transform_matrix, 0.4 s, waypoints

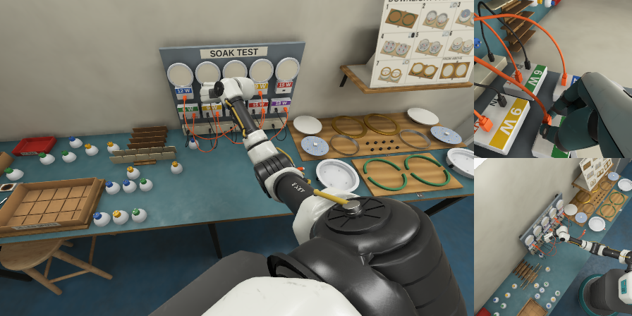R 704 -383 250, 73 -38 -57, 47 88 1, 2, tips 17 36 125, 16 60 127, 6 45 63, -10 43 57, -22 42 51. Base. Head -36 50. Camera 56 -50 717, 52 -38 -77, -59 -81 0
matrix: -0.504 0.466 0.727 0.704 0.276 0.885 -0.376 -0.383 -0.819 0.011 -0.574 0.250; gripper: 0.002; thumb: 0.017 0.036 0.125; index: 0.016 0.060 0.127; middle: 0.006 0.045 0.063; ring: -0.010 0.043 0.057; little: -0.022 0.042 0.051
base: 0.000 0.000 0.000
head: -0.629 0.868

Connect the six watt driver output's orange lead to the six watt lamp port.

matrix: -0.535 0.447 0.717 0.713 0.236 0.894 -0.381 -0.388 -0.811 -0.034 -0.584 0.251; gripper: 0.000; thumb: 0.017 0.048 0.121; index: 0.018 0.048 0.123; ring: -0.010 0.043 0.056
